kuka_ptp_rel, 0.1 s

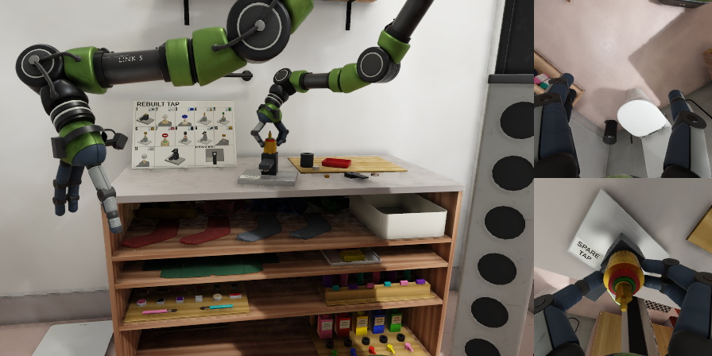R joints 4 24 64 39 -79 100, 632 -195 123, 0 -1 -100, -32 -95 1, 46, tips 0 -32 130, 12 31 131, -12 31 131. L joints 41 32 52 -27 -114 -45, 443 593 129, 0 0 -100, -100 0 0, 126, tips 0 75 145, 12 -74 147, -12 -74 147. Torso joints 782. Base. Camera -142 906 344, 56 -79 -24, -81 -58 1

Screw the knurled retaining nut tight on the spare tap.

R: PTP_REL {A1 0.00, A2 1.41, A3 -2.17, A4 -0.18, A5 -2.52, A6 -3.63}
R: GRIP(37.0)
R: SET_thumb({thumb_x 0.0, thumb_y 1.6, thumb_z -0.1})
